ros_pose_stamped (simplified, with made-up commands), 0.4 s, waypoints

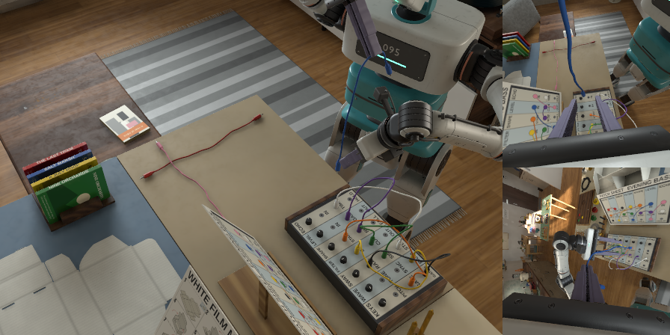R 406 61 617, 22 67 -71, -22 -67 -71, 3. L 469 94 362, -16 -48 -87, -95 31 0, 45. Base. Camera 1320 452 1325, -53 -41 -75, -62 79 0
right_pose: {position: {x: 0.4064, y: 0.0611, z: 0.6166}, orientation: {x: -0.912, y: 0.148, z: -0.062, w: 0.378}}
right_gripper: {position: 0.0027}
left_pose: {position: {x: 0.4691, y: 0.0939, z: 0.3620}, orientation: {x: 0.566, y: -0.782, z: 0.153, w: 0.210}}
left_gripper: {position: 0.0446}
base: {forward: 0.0000, left: 0.0000, turn_left: 0.000}

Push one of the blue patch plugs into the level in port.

right_pose: {position: {x: 0.4066, y: 0.0608, z: 0.6167}, orientation: {x: -0.912, y: 0.148, z: -0.062, w: 0.378}}
right_gripper: {position: 0.0002}
left_pose: {position: {x: 0.4694, y: 0.0677, z: 0.3252}, orientation: {x: 0.566, y: -0.787, z: 0.150, w: 0.194}}
left_gripper: {position: 0.0336}
